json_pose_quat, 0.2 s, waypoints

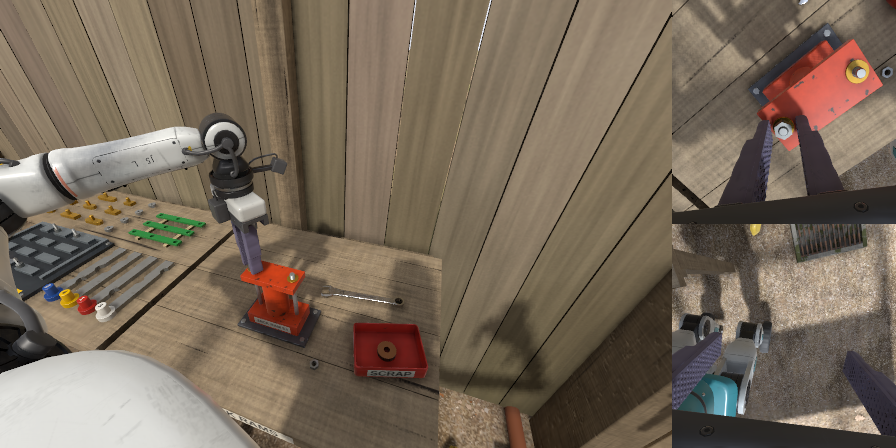R 300 -270 362, 0 0 -100, 0 -100 0, 128. L 351 458 167, 0 0 -100, -17 -99 1, 26. Base. Camera 138 56 546, 64 53 -56, 64 -77 0
{"right": {"position": [0.300, -0.270, 0.362], "rotation": [0.001, -1.000, 0.001, 0.000], "gripper": 0.128}, "left": {"position": [0.351, 0.458, 0.167], "rotation": [0.003, 0.996, -0.085, -0.001], "gripper": 0.026}, "base": [0.000, 0.000, 0.000]}

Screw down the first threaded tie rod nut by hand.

{"left": {"gripper": 0.031}}
